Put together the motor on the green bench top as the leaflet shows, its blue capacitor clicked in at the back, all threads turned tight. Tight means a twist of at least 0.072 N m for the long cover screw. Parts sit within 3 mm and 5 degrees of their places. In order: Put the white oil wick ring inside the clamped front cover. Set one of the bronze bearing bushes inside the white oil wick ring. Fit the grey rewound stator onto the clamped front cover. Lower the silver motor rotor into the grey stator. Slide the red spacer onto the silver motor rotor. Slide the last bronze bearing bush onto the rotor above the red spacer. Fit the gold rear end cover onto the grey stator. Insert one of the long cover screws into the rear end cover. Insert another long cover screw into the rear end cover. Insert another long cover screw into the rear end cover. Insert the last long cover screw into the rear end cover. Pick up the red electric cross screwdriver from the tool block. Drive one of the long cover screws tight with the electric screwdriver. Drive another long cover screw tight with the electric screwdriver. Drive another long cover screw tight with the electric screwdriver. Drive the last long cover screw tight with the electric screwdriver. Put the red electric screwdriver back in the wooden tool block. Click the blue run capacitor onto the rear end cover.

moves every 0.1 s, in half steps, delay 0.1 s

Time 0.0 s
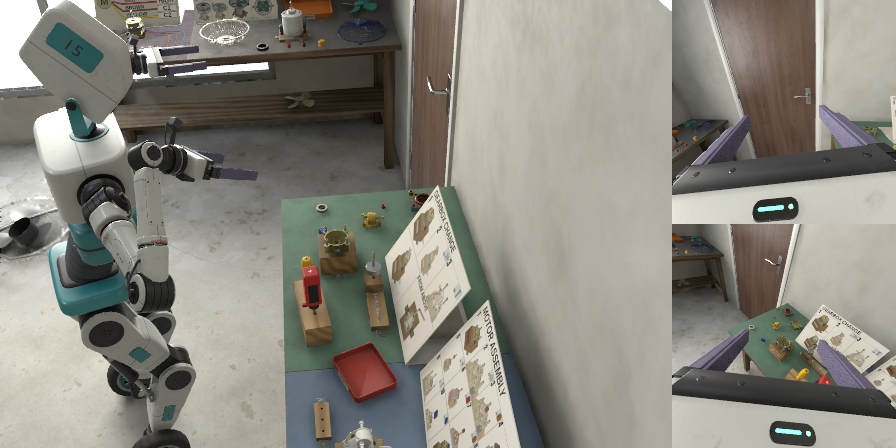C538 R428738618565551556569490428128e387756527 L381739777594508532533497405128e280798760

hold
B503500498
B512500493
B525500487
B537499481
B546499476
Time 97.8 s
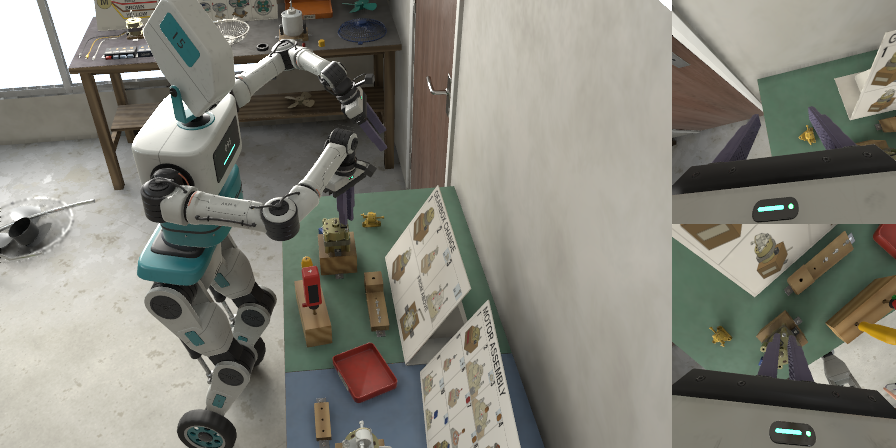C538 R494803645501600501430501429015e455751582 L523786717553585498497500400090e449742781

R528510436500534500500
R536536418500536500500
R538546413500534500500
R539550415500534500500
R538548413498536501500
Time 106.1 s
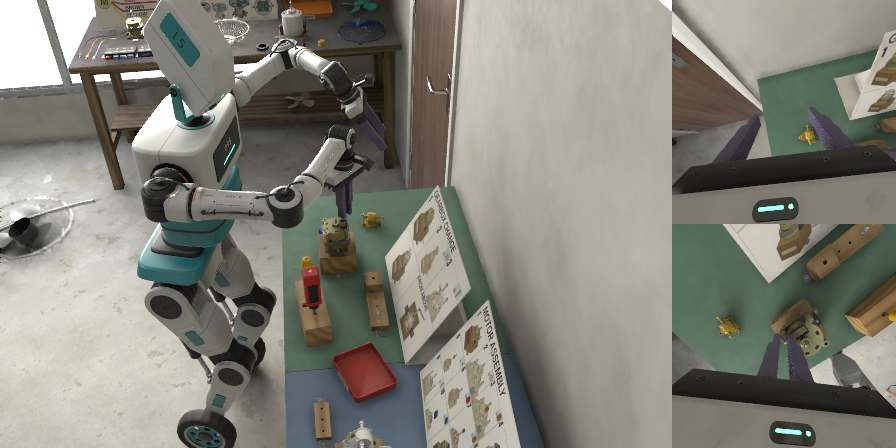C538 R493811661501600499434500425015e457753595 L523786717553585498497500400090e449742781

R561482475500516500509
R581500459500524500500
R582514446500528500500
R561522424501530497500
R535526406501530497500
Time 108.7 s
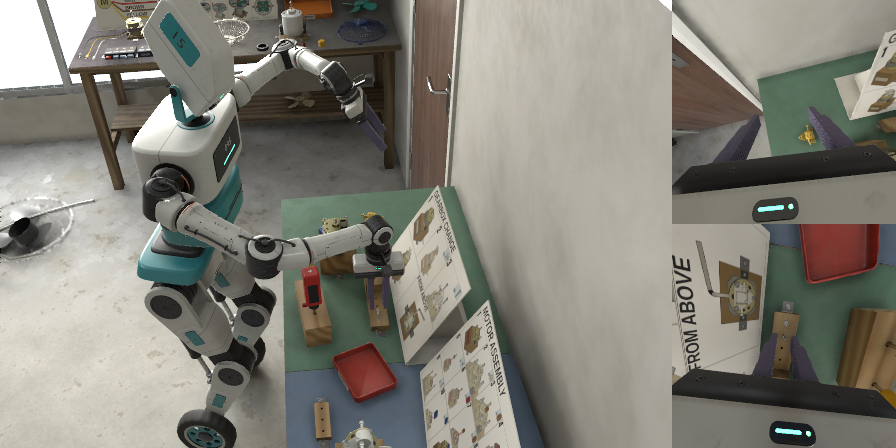C538 R513843592500600499400500493024e445766563 L523786717553585498497500400090e449742781

R500516500
hold
hold
R500500500500500500476
hold
hold
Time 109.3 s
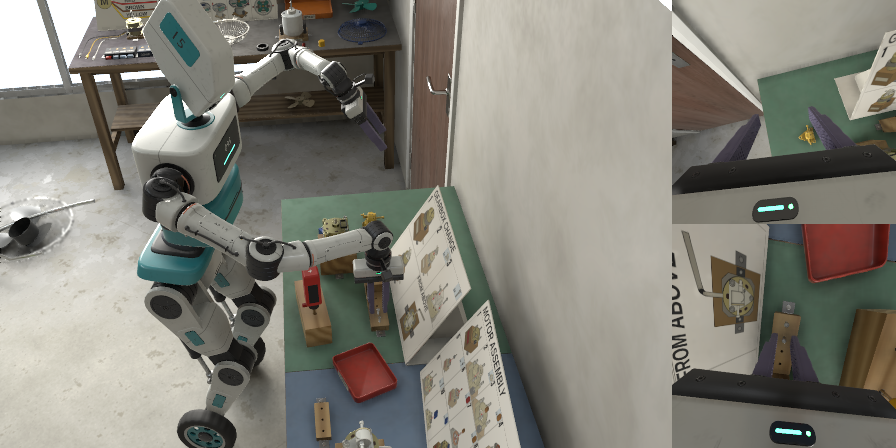C538 R513845592500600499400500493012e445767563 L523786717553585498497500400090e449742781

hold
hold
hold
R500484500
R500464500500498500500
R500440500500494500500
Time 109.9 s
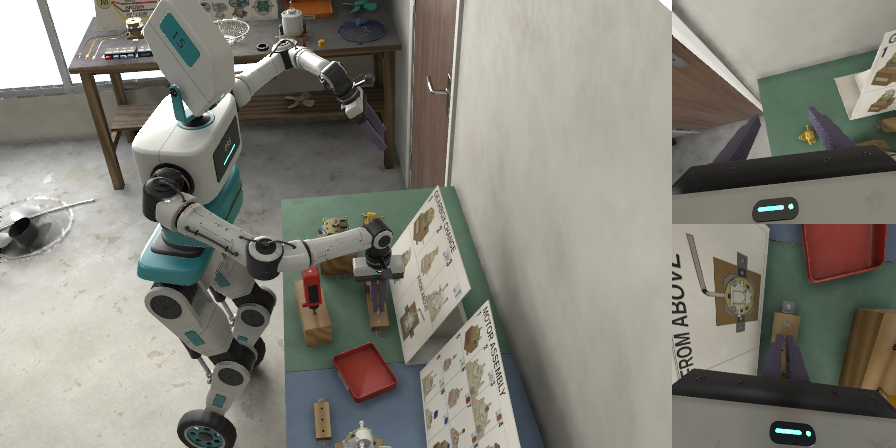C538 R513841592500600499400500492008e445766563 L523786717553585498497500400090e449742781

R499424503500486500500
R492416514501476502500
R483418530501470502500
R471438554500468500500
R460458575498468501500
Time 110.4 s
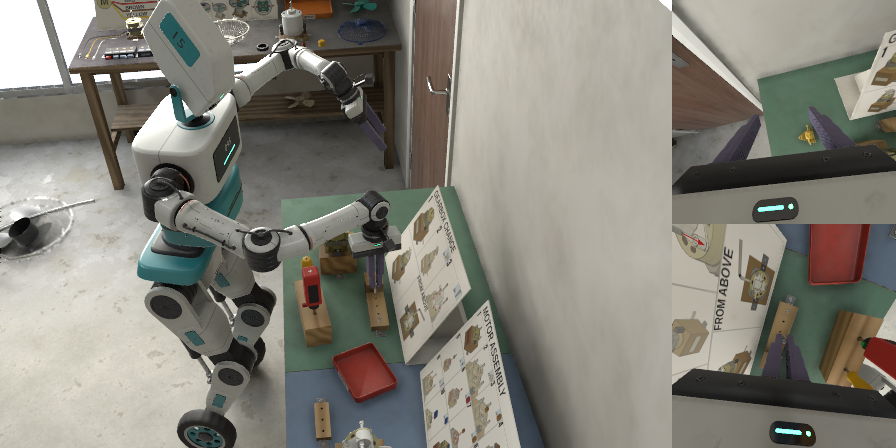C538 R508819601501600499406501467008e445757560 L523786717553585498497500400090e449742781

R453470586499470503500
R454472588501470502500
R454474588501470502500
R454472588501470502500
R453472586501470502500
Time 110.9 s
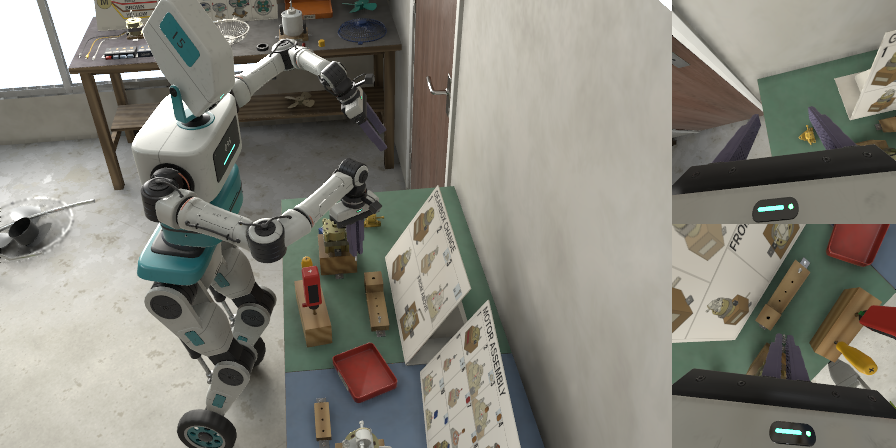C538 R497812623501600499418500443008e449754567 L523786717553585498497500400090e449742781

R453472586501470502500
R454474588501470502500
R454474588501470502500
R456472587502470499500
R455474585502470499500e515466552 Le500502500
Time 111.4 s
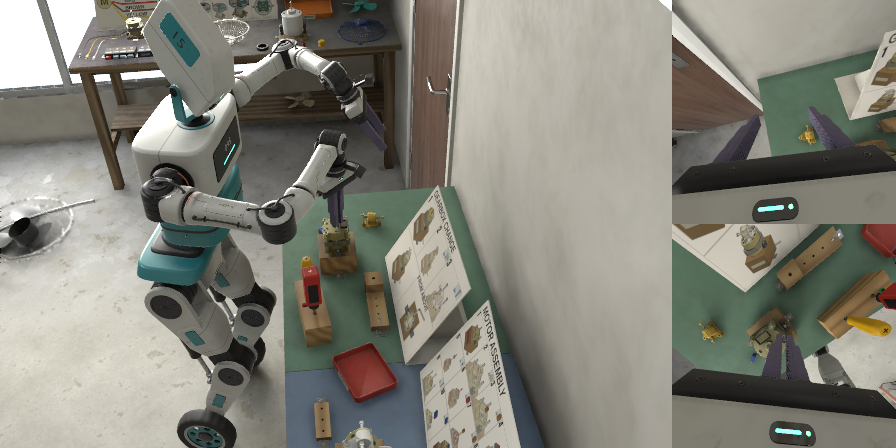C538 R484805647501600499437500422008e454750580 L523786717553585498497500400090e449742781

R461492572501470502500e511470547
R470510556501472502500
R484524532501480502500
R493528511502488499500
R499518503502494499500
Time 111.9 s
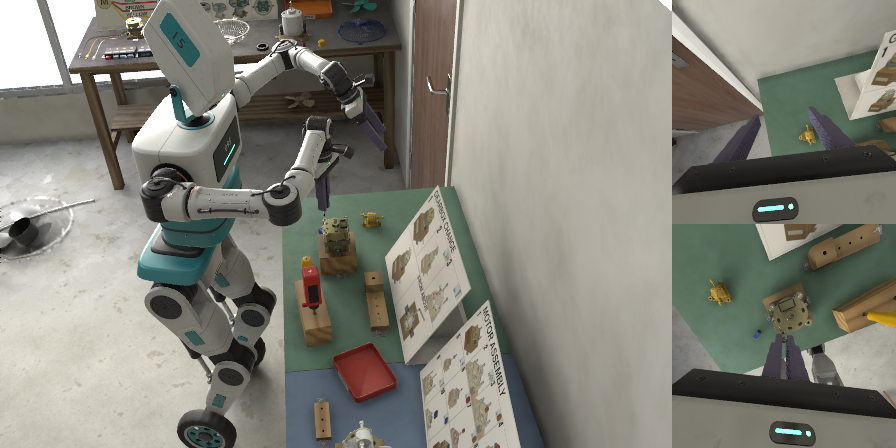C538 R477807660500600499456499410008e456748589 L523786717553585498497500400090e449742781

hold
hold
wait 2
R502508499
R502514499
R502514499
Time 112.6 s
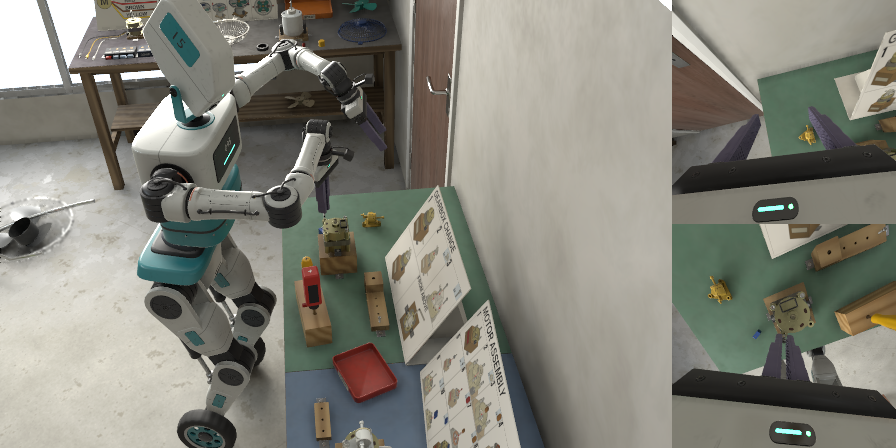C538 R477809660500600499457500410008e456749588 L523786717553585498497500400090e449742781

R500512500
R500508500
hold
hold
R500508500
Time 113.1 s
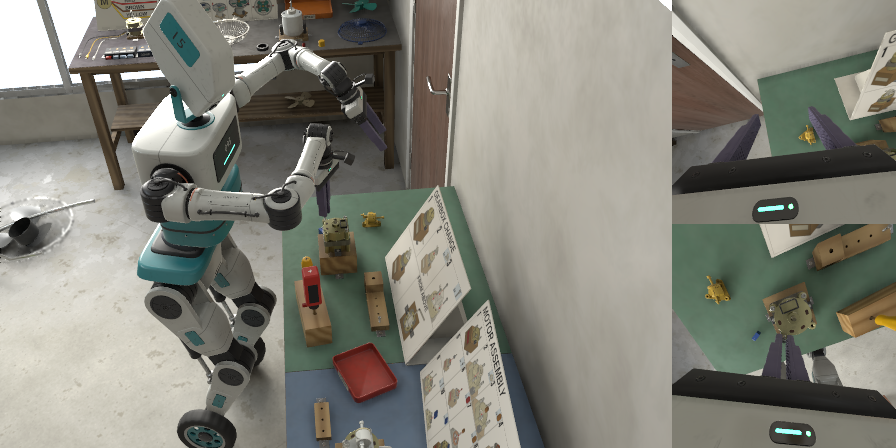C538 R477811660500600500457500410008e456750588 L523786717553585498497500400090e449742781

R500516500
R500518500
R500514500
R500512500
R500512500
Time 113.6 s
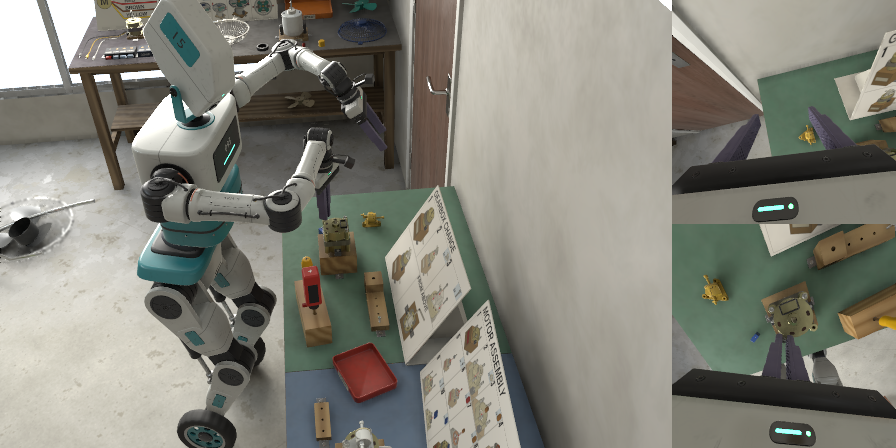C538 R477815660500600499457500410008e456752588 L523786717553585498497500400090e449742781

hold
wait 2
R501500502500500500510
R501500502500500500507
hold
hold
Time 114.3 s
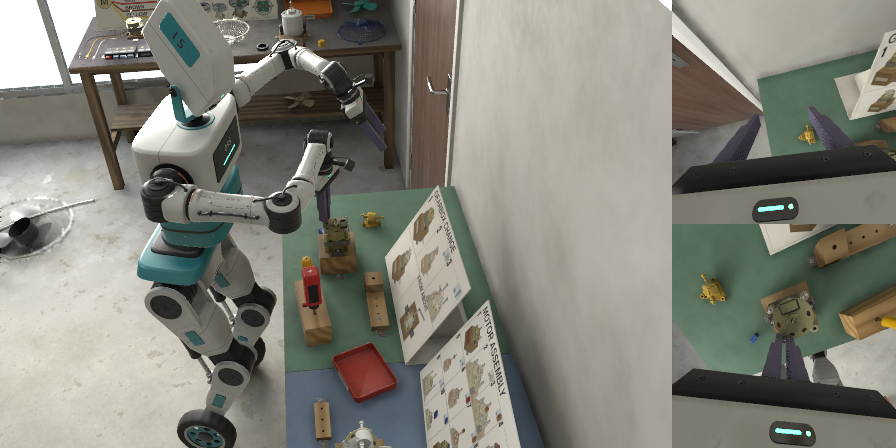C538 R477816660500600499456500410008e456753588 L523786717553585498497500400090e449742781

hold
hold
hold
hold
R499482498
R499462498
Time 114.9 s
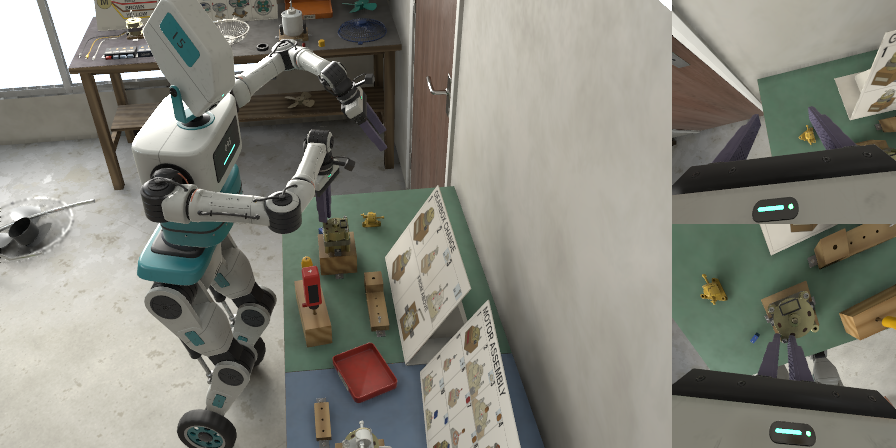C538 R477813660500600499457500410015e456752588 L523786717553585498497500400090e449742781

R500442500500498500500
R504432494500496500509
R516454464500494500500
R531484429500494500500
R539506411501494502500
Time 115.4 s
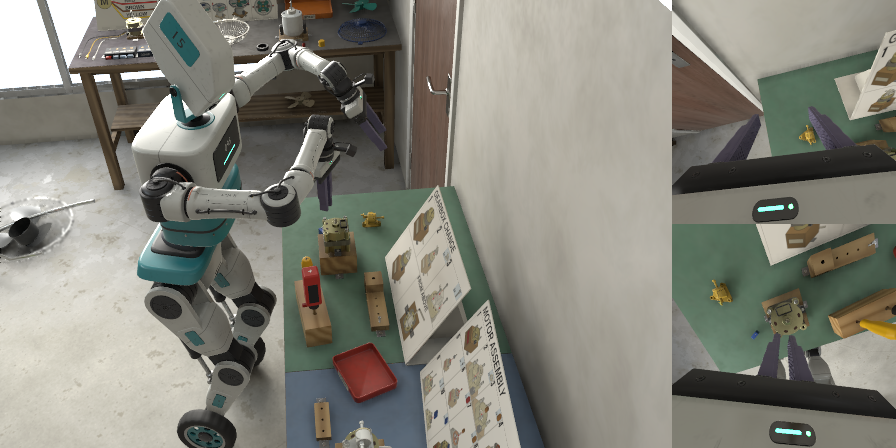C538 R481802652501600500460500408024e455746582 L523786717553585498497500400090e449742781

R542516407501492502500
R542522407500492500500
R542522407500492500500
R542522406500494500500
R542522406497494499500
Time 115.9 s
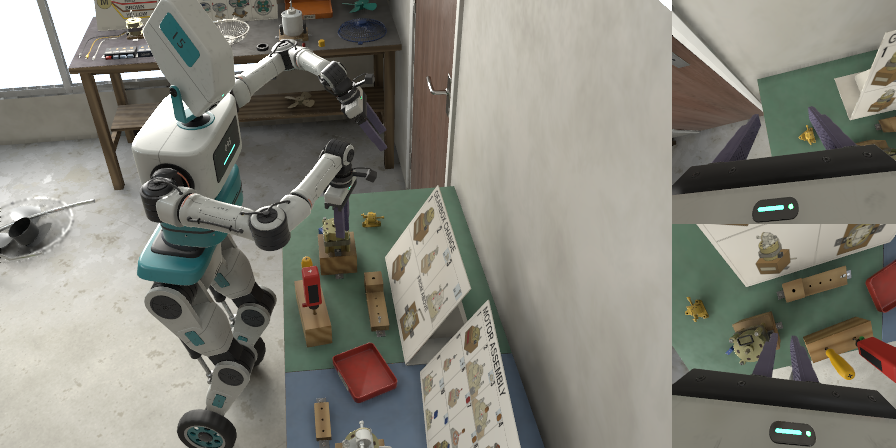C538 R493808626500600501467500406024e448749566 L523786717553585498497500400090e449742781

R540522406497492499500
R542520407500492500500
R544520407500494500500
R542522407499494498500
R539530411499492498500
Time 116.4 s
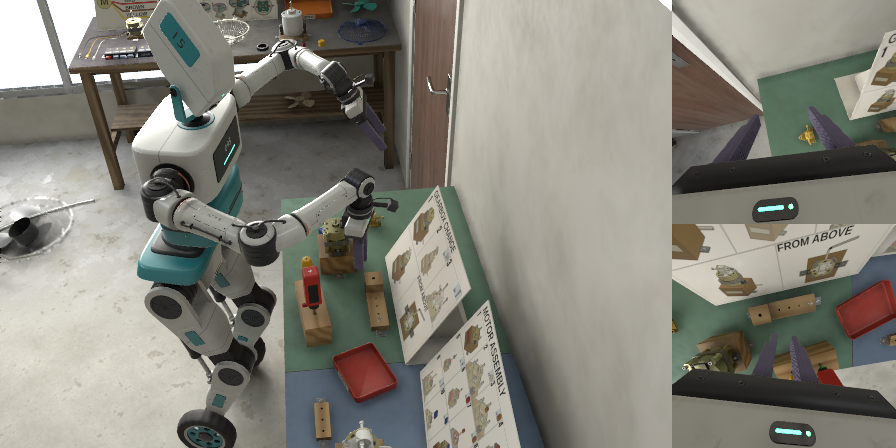C538 R504814600500600500473500404024e443752557 L523786717553585498497500400090e449742781

R538542418499492498500
R528562438499492498500
R518574461500492500500
R508560482
R503538497499496498500
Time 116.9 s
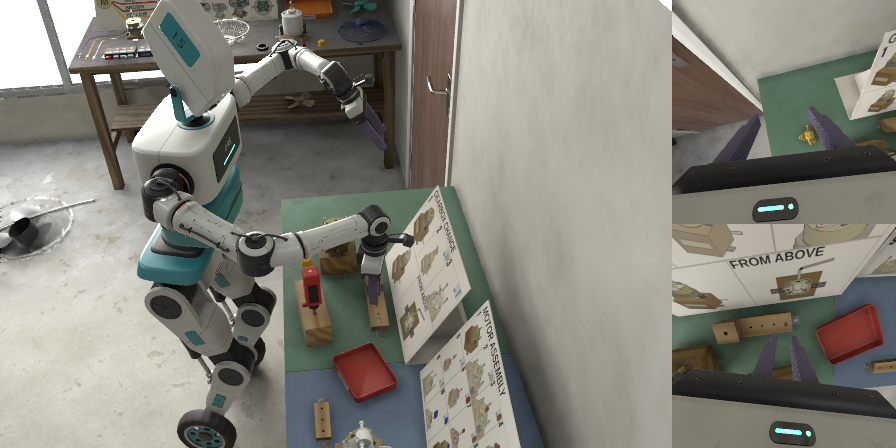C538 R511829585499600500480500402024e442758556 L524786717553585498497500400090e449742781

R500520500
R500506500
hold
hold
hold
R508514499
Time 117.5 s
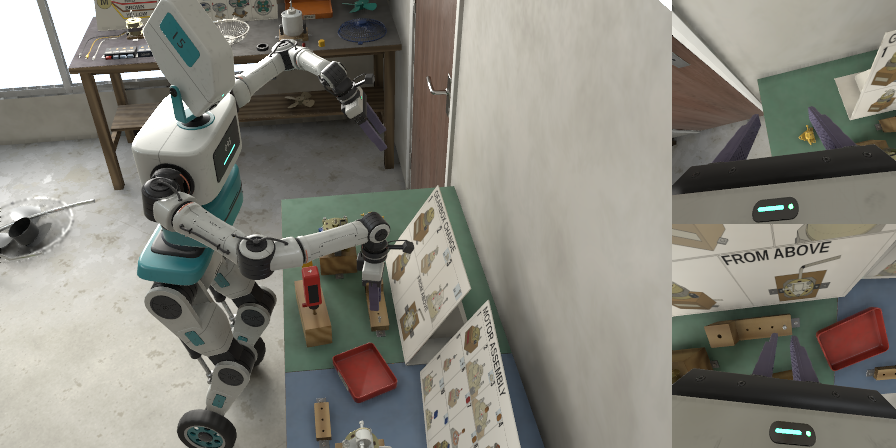C538 R511832585500600500481500402024e442759556 L523786717553585498497500400090e449742781

R516530496
R514544497
R508550499
R503544501
R502532499
